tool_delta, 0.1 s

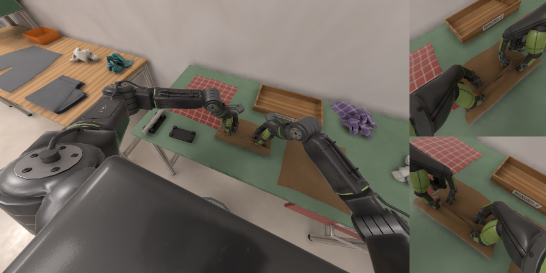R 237 542 317, -39 91 -15, 19 23 95, 22, tips 16 29 124, 24 65 125, 6 65 125, -10 40 66, -21 39 59. L 127 544 367, 14 91 -39, -61 -23 -76, 20, tips 15 -29 124, 24 -65 125, 7 -65 125, -10 -40 65, -21 -39 59. Base. Head 25 58. Camera 1428, 0 85 53, 100 0 0

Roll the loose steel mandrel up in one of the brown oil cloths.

R498505500497499499491t500506499i499496499m500498499r500500497l500500497 L499493500502499500502t500501500i500500500m500500500r500500501l500500500 B500500500 E499500
